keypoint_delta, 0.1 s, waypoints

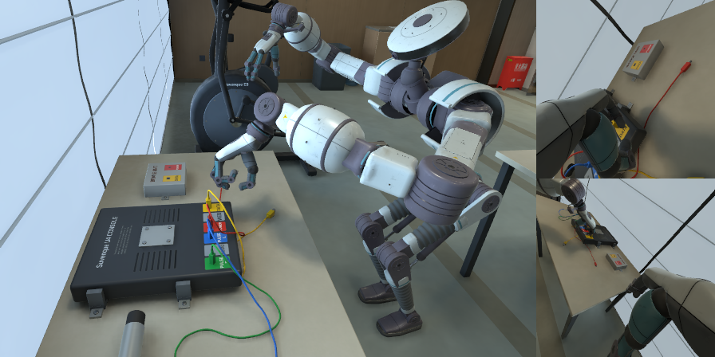R 2 345 1528, 0 100 0, -73 0 -68, 119, tips 21 -14 152, 30 130 154, 6 130 154. L -72 530 892, 4 95 -31, 99 -9 -13, 13, tips 24 -35 134, 26 -81 135, 9 -54 92. Base. Camera 635, 2 48 88, 100 -5 0

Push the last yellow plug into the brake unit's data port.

R499500500502500499501501501t500500500i500500500m500500500 L522515460509511571520511577t500500500i500500500m500500500 B500500500
